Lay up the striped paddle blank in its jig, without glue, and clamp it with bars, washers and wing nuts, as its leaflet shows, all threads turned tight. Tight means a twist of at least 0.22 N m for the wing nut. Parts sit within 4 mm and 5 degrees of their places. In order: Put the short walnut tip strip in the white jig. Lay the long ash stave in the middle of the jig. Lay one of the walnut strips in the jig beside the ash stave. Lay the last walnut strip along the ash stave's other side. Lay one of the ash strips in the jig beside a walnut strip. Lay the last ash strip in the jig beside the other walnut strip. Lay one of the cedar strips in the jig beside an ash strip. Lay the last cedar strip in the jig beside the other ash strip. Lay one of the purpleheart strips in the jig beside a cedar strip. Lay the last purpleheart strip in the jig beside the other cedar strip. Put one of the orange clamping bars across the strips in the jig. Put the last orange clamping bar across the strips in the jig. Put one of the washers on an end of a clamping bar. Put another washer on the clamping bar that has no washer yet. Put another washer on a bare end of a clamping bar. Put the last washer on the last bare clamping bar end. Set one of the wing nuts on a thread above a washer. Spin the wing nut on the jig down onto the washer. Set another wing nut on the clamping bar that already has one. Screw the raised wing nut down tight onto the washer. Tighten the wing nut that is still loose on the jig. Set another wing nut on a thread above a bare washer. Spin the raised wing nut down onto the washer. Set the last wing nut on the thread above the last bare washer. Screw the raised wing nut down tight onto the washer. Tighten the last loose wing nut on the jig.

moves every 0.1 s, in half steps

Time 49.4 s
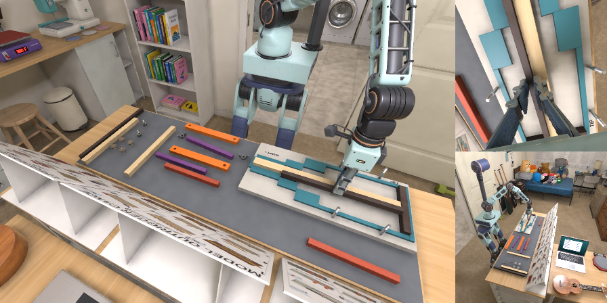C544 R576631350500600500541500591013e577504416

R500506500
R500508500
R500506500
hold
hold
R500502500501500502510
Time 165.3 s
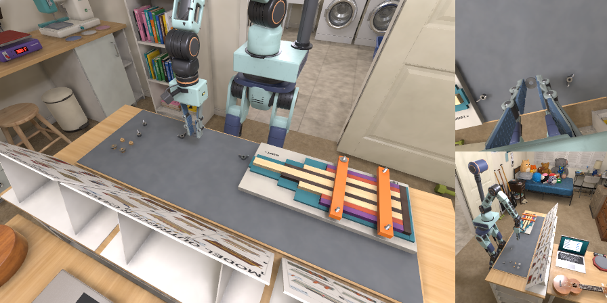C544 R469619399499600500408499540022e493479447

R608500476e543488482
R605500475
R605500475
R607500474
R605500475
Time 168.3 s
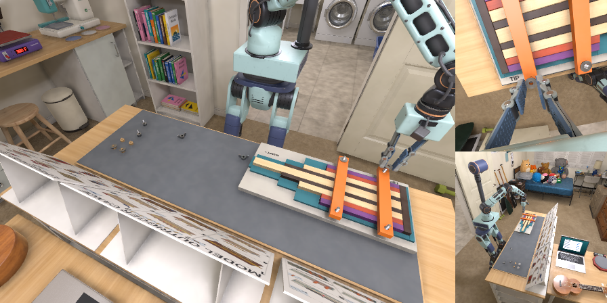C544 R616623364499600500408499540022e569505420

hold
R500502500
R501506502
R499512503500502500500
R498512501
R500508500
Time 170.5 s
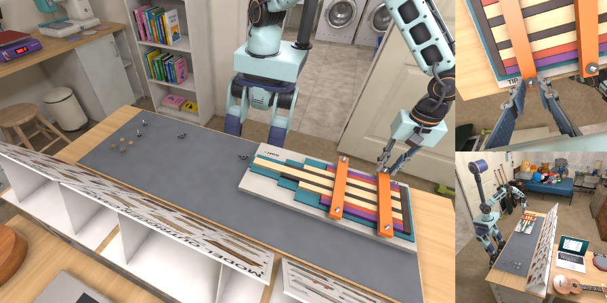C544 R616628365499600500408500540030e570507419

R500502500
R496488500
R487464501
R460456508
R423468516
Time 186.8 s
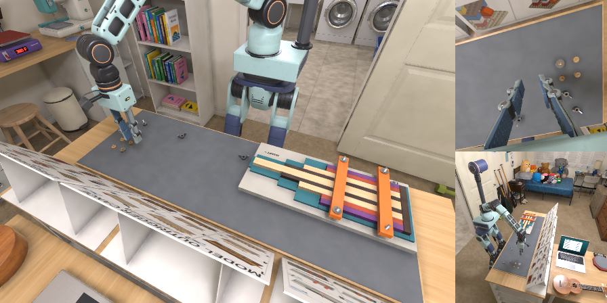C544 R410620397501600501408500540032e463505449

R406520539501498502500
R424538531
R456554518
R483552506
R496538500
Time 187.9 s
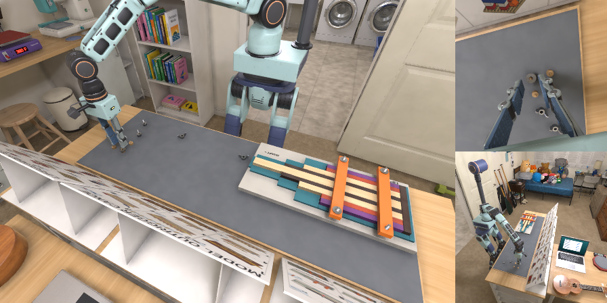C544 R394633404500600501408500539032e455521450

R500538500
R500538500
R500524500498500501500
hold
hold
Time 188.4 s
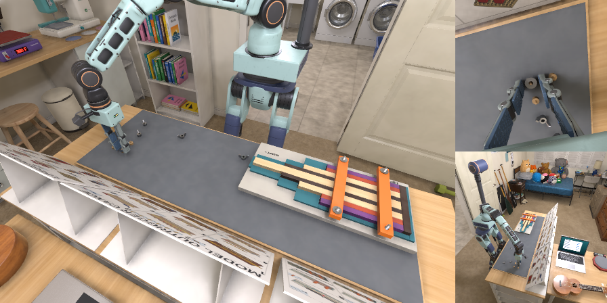C544 R394640404500600500408500539032e453525450

hold
R500502500500500500468
hold
R500500500
hold
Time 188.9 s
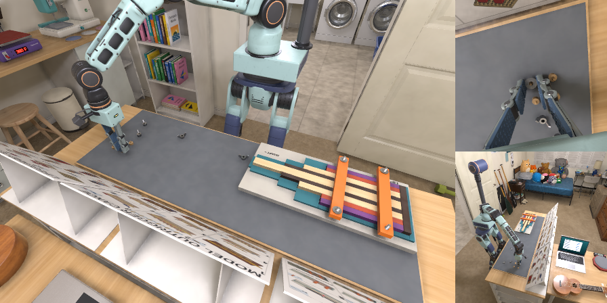C544 R394640404500600500408500539023e453525450

hold
hold
R500490500
R502470499
R509444496
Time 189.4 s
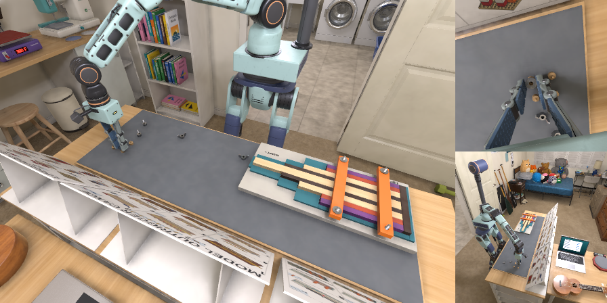C544 R394636403500600500408500539022e454523450

R524420489
R548420480
R574442470
R592468461
R600486458
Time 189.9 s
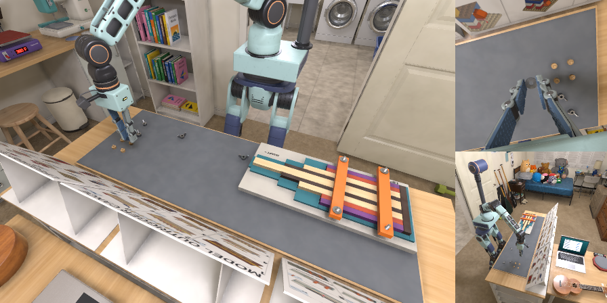C544 R412621396499600500408499539022e463505449

R600496458e538464482
R601500457
R601500457
R603500456
R603500456
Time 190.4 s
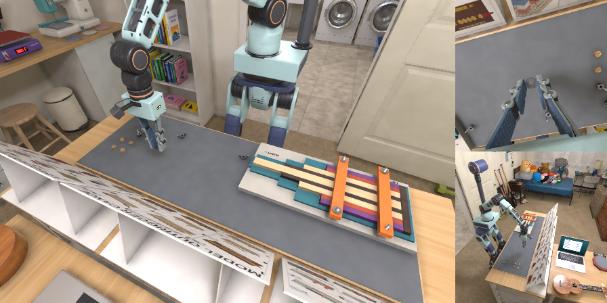C544 R439621384499600500408499539022e475496442

R601500457
R600500460
R600500458
R601500457
R601500457
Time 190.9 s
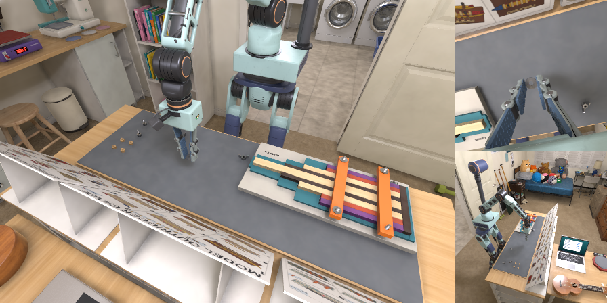C544 R467621373499600500408499539022e488492434

R600500458499500498500
R602500459
R604500458
R601500457e543504473
R601500457e543508473
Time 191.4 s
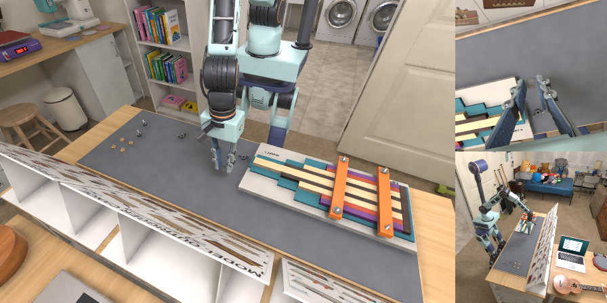C544 R494621361500600500408500539022e501492426

R600500458e546510472
R601500457e550510470
R602500459e551514472
R601500457e551518472
R600500458e551520472
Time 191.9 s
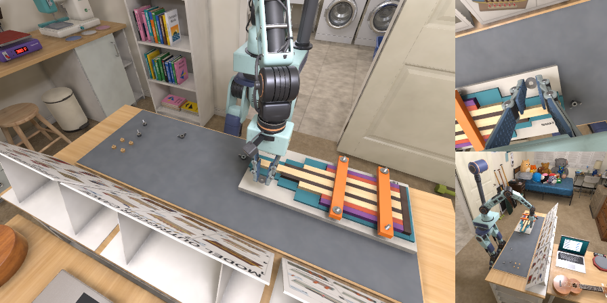C544 R521621350500600500408499539022e515495419

R601500457e551522472
R602500459
R601500457
R600500458
R600500458
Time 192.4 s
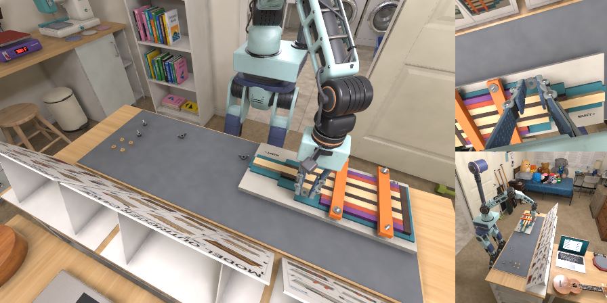C544 R549621338499600500408499539022e530503411

R600500458
R589500463
R569502472
R543500482
R518500492
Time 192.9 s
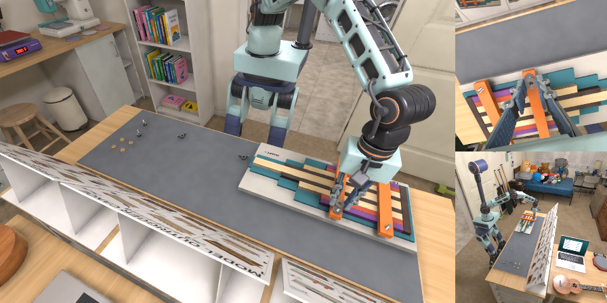C544 R567621331499600500408499539022e542514406

R504500498
hold
hold
B500502500
B500507500
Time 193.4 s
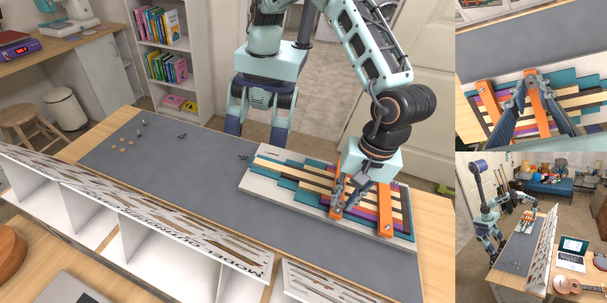C544 R568621330500600500408500539022e542514406

B500514500
B500521500
B500527500
B500531500
B500533500
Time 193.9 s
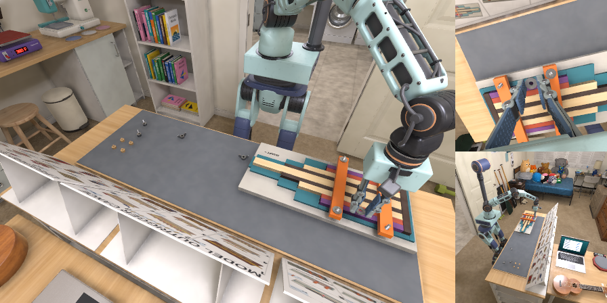C544 R580621325500600500408500539022e553514401

B500533500
B500531500
B500528500
B500523500
B500517500
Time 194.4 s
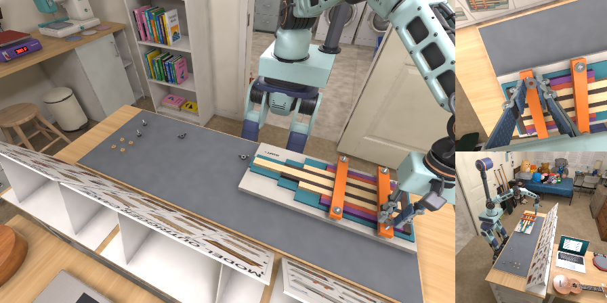C544 R594621318500600500408500539022e568514395

B500510500
hold
hold
hold
hold
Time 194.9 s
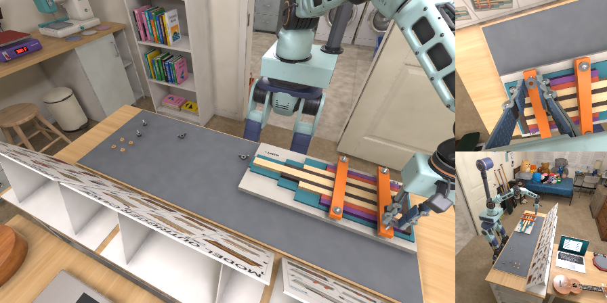C544 R595621318500600500408500539022e570514394

hold
R501506502501500497500
R501512502502500495500
R501510502502500495500
hold
hold
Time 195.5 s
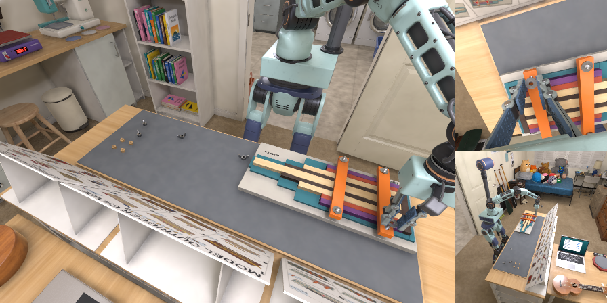C544 R595622318503600501408502539022e568515393

R500508500
R502514499
R502514499
R500508500
R500506500
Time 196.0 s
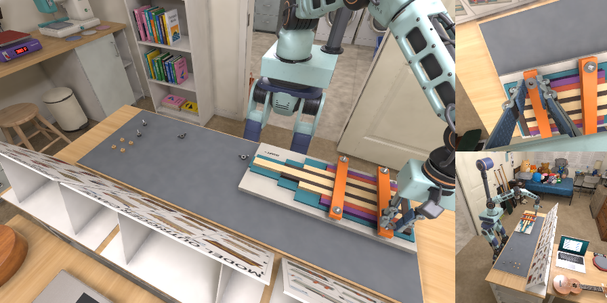C544 R595625318503600501408502539022e569516392

R500506500
hold
R500502500
hold
R500500500
R500500500
R500506500
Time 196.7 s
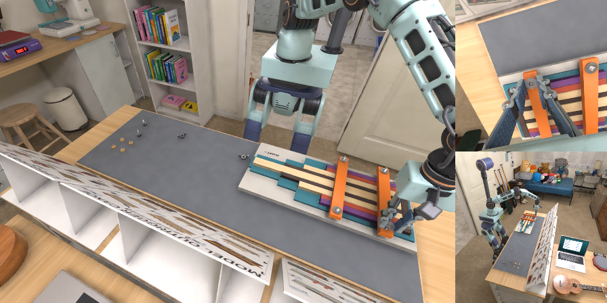C544 R595626318503600501408502539022e569517392

R500510500
R500512500
R500510500
hold
hold
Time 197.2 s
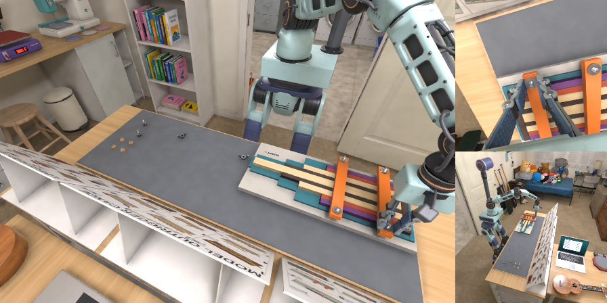C544 R595628318503600501408502539022e569518392

hold
R500502500500500500510
R500502500500500500507
hold
hold
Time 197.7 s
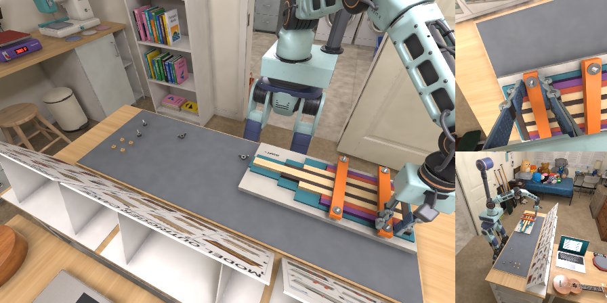C544 R595628318503600501408502539029e569518392

R498498501
R494478505
R480460514
R451460532500494500500
R423476549500488500500
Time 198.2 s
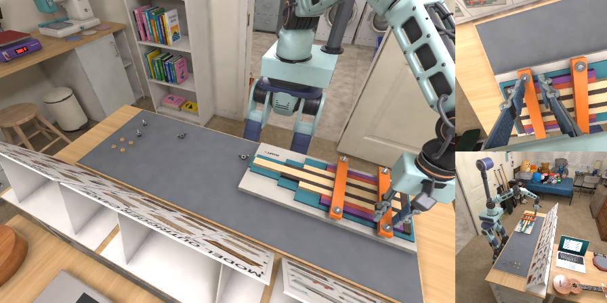C544 R590622322502600500407502537029e565510395

R410490557500486500500
R411496559502486499500
R411500559502486499500
R408500558500486500500
R407500561501488502500
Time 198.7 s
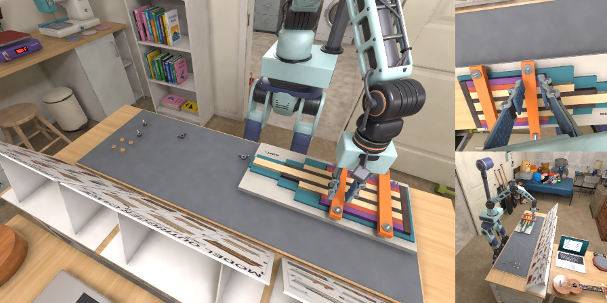C544 R566621338503600500403503525029e550495404

R409498560501488502500
R411500559501486502500
R408500558500486500500
R409500560502488499500
R409500560503488501500e445484539
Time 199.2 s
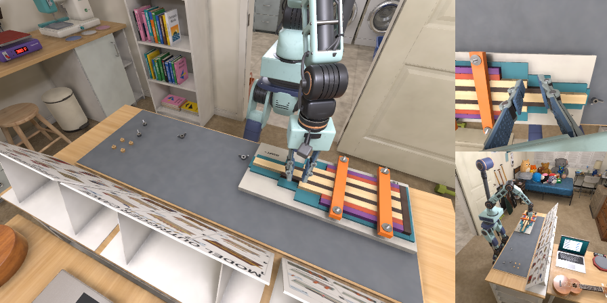C544 R541621354503600500401503513029e536487414

R410500557501486502500
R411500559501486502500
R409500560501488502500
R407500561500488500500
R407500561500486500500
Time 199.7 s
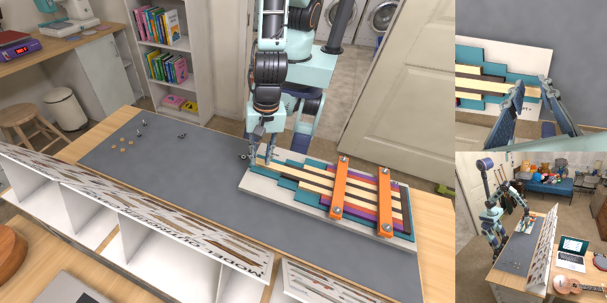C544 R517621370502600500400502501029e523484426

R408500558501486502500
R411500559501486502500
R411500559501488502500
R409500560501488502500
R407500561501486502500
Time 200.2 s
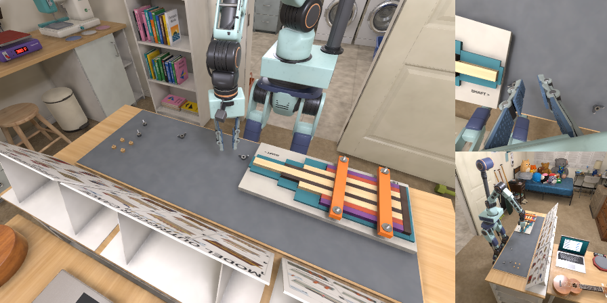C544 R492620387502600500401502488029e511483438

R408500558500486500500
R408500558500488500500
R411500559501488502500
R409500560501488502500
R409502560501486502500
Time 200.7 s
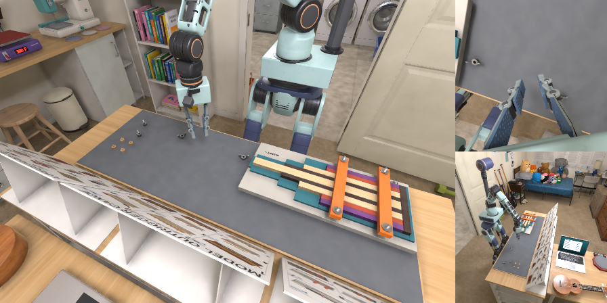C544 R467620403502600501403502476029e500486450

R409502560501486502500e460520547
R411500559501488502500
R409500560499488503500
R409500560499488503500
R409500560501486502500
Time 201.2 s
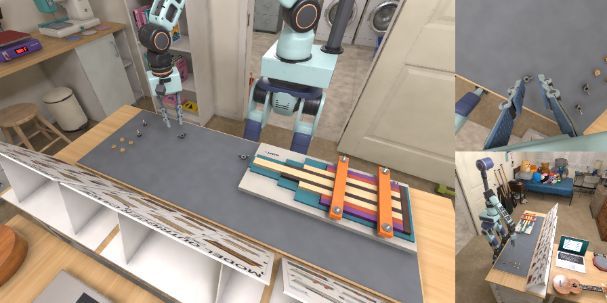C544 R443621419501600500407501464029e490492463

R411500559501486502500
R411500559500488500500
R409500560500488500500
R410502557499486503500
R412508557500486504500
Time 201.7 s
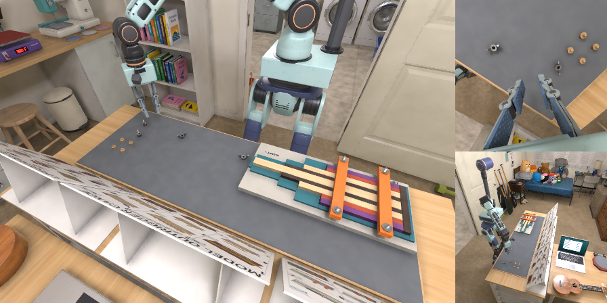C544 R418621435501600500412501452029e481503472

R416518557501488502500
R440538541501492502500
R466550522
R487542506
R496526500
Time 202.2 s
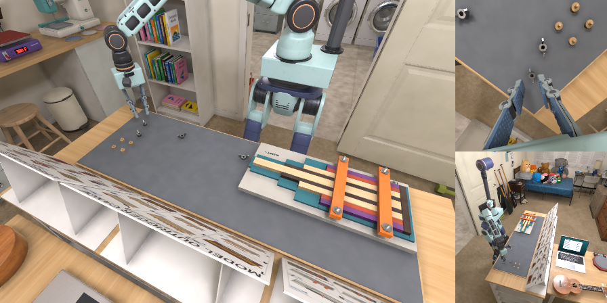C544 R405630444501600500415501447029e474517475

R499512498
hold
hold
hold
R500516500500500500495
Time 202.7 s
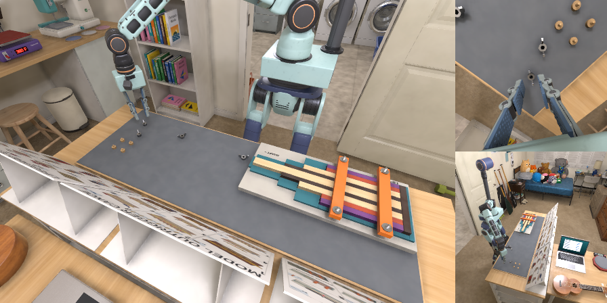C544 R404631444500600501415500447029e474518474

R500534500
R499544498
R499540498
R500530500
R501520502
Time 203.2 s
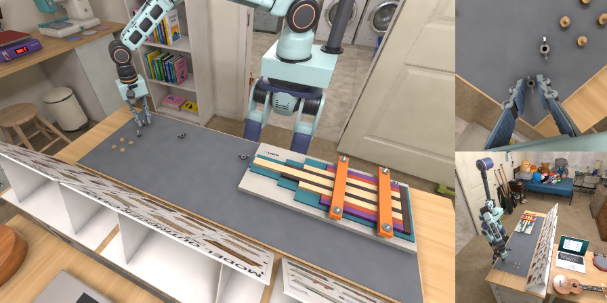C544 R404641444500600501415501447024e472524473

hold
hold
R500500500
hold
R500500500500500500475
hold
